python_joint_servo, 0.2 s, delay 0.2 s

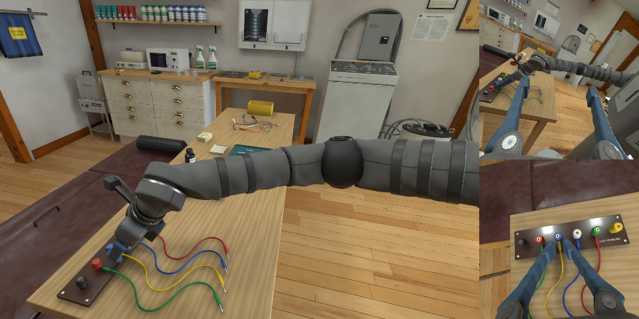R joints 74 -8 -87 63 -145 67 17, 627 240 35, 43 38 -82, 66 -75 0, 16. L joints -31 33 63 138 -73 88 -55, 290 316 299, 54 -84 -7, -80 -54 28, 124. Camera 174 234 484, 71 -51 -48, -57 -82 3
right.servo_j([1.286, -0.143, -1.527, 1.093, -2.522, 1.171, 0.303])
right.gripper.move(0.016)
left.servo_j([-0.549, 0.578, 1.105, 2.408, -1.272, 1.530, -0.955])
left.gripper.move(0.124)

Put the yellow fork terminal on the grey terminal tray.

right.servo_j([1.271, -0.159, -1.527, 1.055, -2.519, 1.148, 0.292])
right.gripper.move(0.000)
left.servo_j([-0.549, 0.579, 1.104, 2.407, -1.272, 1.530, -0.956])
